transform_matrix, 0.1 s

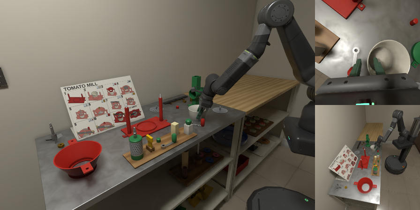R 627 59 48, 35 -5 -93, 27 -95 15, 36. Base. Camera 423 976 475, 43 -83 -36, -89 -44 -4
matrix: 0.896 0.267 0.354 0.627 0.302 -0.952 -0.047 0.059 0.325 0.149 -0.934 0.048; gripper: 0.036
base: 0.000 0.000 0.000

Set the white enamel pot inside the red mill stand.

matrix: 0.896 0.267 0.355 0.627 0.302 -0.952 -0.046 0.059 0.326 0.149 -0.934 0.048; gripper: 0.000
